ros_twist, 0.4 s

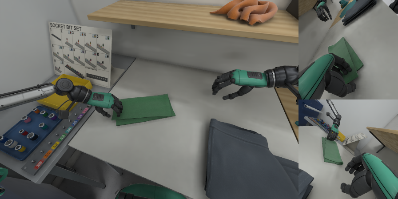R 501 -219 930, 10 39 -92, 18 90 40, 34, tips 14 22 124, 21 71 126, 4 71 125, -12 72 122, -27 74 109. L 421 229 819, 7 -12 -99, -21 97 -13, 30, tips 15 -24 125, 21 -70 126, 4 -69 125, -13 -70 121, -27 -72 109. Base. Head 8 42. Camera 138 12 1287, 64 10 -76, 14 -99 -2

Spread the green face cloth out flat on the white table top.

right_twist: {linear: {x: 0.000, y: 0.000, z: 0.000}, angular: {x: 0.00, y: 0.00, z: 0.00}}
right_gripper: {position: 0.034}
right_thumb: {thumb_x: 0.000, thumb_y: 0.000, thumb_z: 0.000}
right_index: {index_x: 0.000, index_y: 0.000, index_z: 0.000}
right_middle: {middle_x: 0.000, middle_y: 0.000, middle_z: 0.000}
right_ring: {ring_x: 0.000, ring_y: 0.000, ring_z: 0.000}
right_little: {little_x: 0.000, little_y: 0.000, little_z: 0.000}
left_twist: {linear: {x: 0.000, y: -0.002, z: -0.007}, angular: {x: 0.00, y: 0.00, z: 0.00}}
left_gripper: {position: 0.029}
left_thumb: {thumb_x: 0.000, thumb_y: -0.002, thumb_z: -0.003}
left_index: {index_x: -0.002, index_y: 0.001, index_z: -0.002}
left_middle: {middle_x: -0.003, middle_y: 0.001, middle_z: 0.000}
left_ring: {ring_x: 0.000, ring_y: 0.000, ring_z: 0.000}
left_little: {little_x: 0.000, little_y: 0.000, little_z: 0.000}
cmd_vel: {linear: {x: 0.000, y: 0.000}, angular: {z: 0.000}}
head: {pan: 0.00, tilt: 0.00}
